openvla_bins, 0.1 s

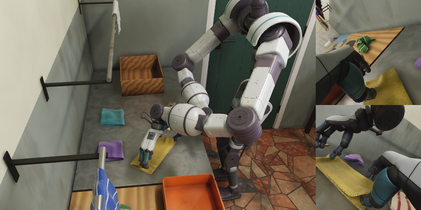R 49 180 1538, -53 72 44, -84 -48 -23, 53, tips 22 20 153, 30 94 154, 6 94 155. L -54 282 1380, -4 89 46, 33 -42 84, 50, tips 22 -23 153, 30 -94 155, 6 -93 155. Base. Camera 1913, -1 -80 -60

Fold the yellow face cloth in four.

131 128 127 128 129 127 120 128 128 128 128 128 128 128 128 128 127 128 126 130 128 128 108 128 128 128 128 128 128 128 128 128 128 128 128
